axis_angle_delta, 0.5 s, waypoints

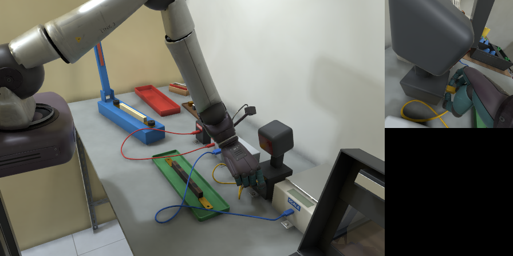R 594 -149 35, 31 -4 -95, -4 -100 2, 9, tips 16 31 107, 17 65 109, 6 45 62, -11 43 56, -22 42 51. Base. Camera 126 -727 583, 38 80 -46, 90 -43 0

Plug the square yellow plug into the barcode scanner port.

position: -1.5 -0.2 -0.3; rotation: 0.30 -0.11 0.95 3.3; gripper: 0.9; thumb: 0.1 -0.1 -0.1; index: 0.0 0.0 0.0; middle: 0.0 -0.1 1.1; ring: 0.0 -0.2 0.8; little: 0.1 -0.2 0.6
base: 0.0 0.0 0.0
